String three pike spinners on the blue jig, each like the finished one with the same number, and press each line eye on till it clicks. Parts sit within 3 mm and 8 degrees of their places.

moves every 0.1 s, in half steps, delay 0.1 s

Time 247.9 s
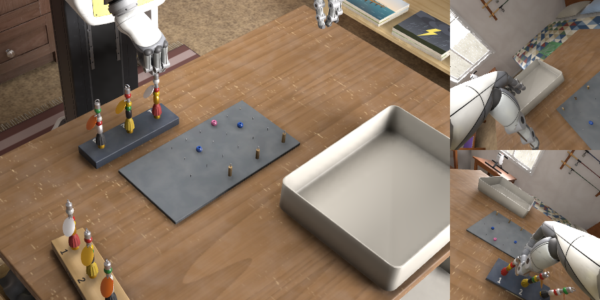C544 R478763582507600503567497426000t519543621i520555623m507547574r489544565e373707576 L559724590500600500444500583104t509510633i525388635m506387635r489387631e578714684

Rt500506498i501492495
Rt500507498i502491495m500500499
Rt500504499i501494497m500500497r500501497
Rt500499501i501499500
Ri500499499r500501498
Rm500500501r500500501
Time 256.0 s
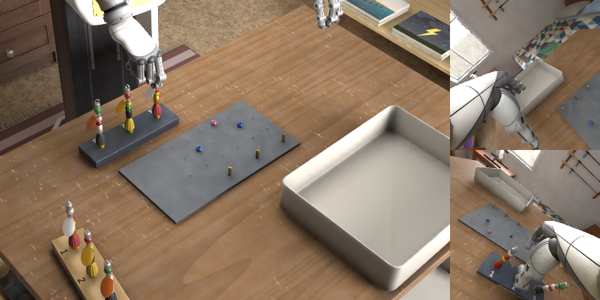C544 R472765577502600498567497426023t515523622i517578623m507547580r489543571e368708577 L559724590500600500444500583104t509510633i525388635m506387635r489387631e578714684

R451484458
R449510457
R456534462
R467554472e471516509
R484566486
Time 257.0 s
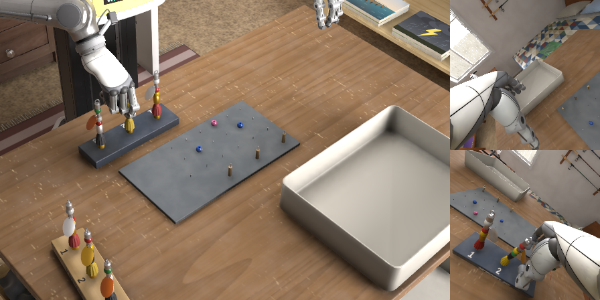C544 R459779565502600498567497426023t515523622i517578623m507547580r489543571e355716580 L559724590500600500444500583104t509510633i525388635m506387635r489387631e578714684

R499502502
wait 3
Rt500503500i500497500
Rt501507500i500494500
Rt502510500i501491500
Rt500501500i500499500
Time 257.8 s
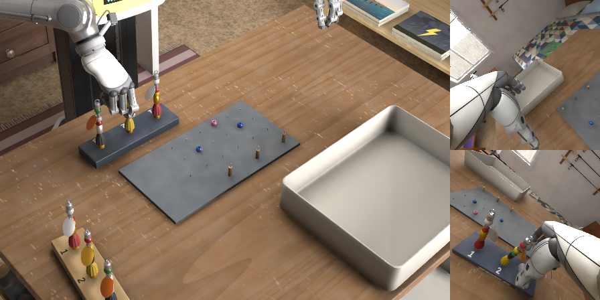C544 R459780565502600498567497426017t516527622i517574623m507547580r489543571e355716580 L559724590500600500444500583104t509510633i525388635m506387635r489387631e578714684

Rt500501500i500498500m500500498r500500499
Rt500501500i500498500m500501500r500500501
Rt501504500i501495500m500500501r500500501
Rt501505500i501495500r500500501
Rt500501500i500499500r500500499
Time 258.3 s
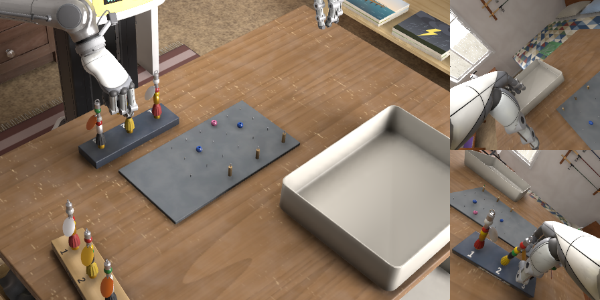C544 R459780565502600498567497426010t517532622i518569624m507547580r489543572e355716580 L559724590500600500444500583104t509510633i525388635m506387635r489387631e578714684

Rt500501499i500499499m500500498r500500498
Rt500502499i500498499m500500497r500500497
hold
Rm500500498r500501498
Rt500502500m500500498
hold
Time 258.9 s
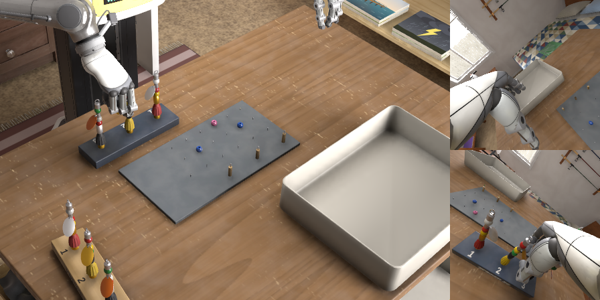C544 R459780565502600498567497426009t517533622i518568623m507547577r489544568e355716580 L559724590500600500444500583104t509510633i525388635m506387635r489387631e578714684

Rt500501500i500499500m500501500
Rt500500499i500499500m500500501r500499501
Rt500499500i500501500
Rt500499500
Rt500499500i500502500
Rt500498500
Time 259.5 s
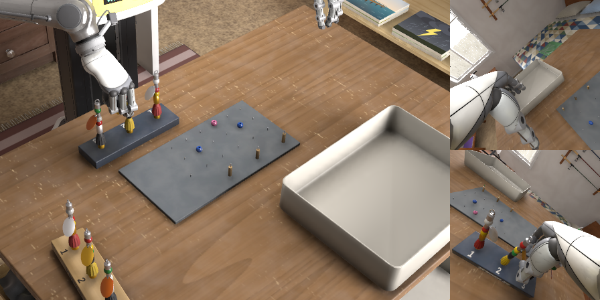C544 R459780565502600498567497426010t517532622i518569624m507547577r489543569e355716580 L559724590500600500444500583104t509510633i525388635m506387635r489387631e578714684

Rt499495500i499505500
Rt499492500i499508500m500500502r500500501
Rr500500502
Rm500500502
Rm500500502
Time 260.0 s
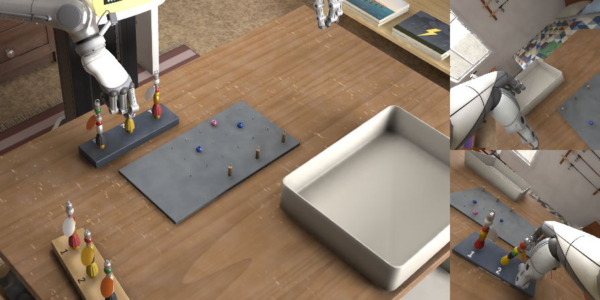C544 R459780565502600498567497426021t515525622i517577624m507547578r489543570e355716580 L559724590500600500444500583104t509510633i525388635m506387635r489387631e578714684

hold
R499494502
R499480502
R501456503
R501430504
R499416504
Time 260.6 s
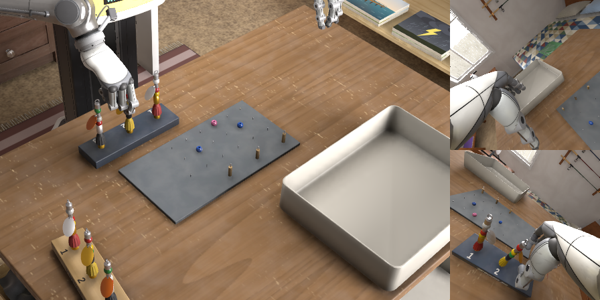C544 R459775565502600498567497426023t515523622i517578624m507547580r489543571e354715581 L559724590500600500444500583104t509510633i525388635m506387635r489387631e578714684

R499416502e500472513
R486424497
R461432489
R436442483
R419450477
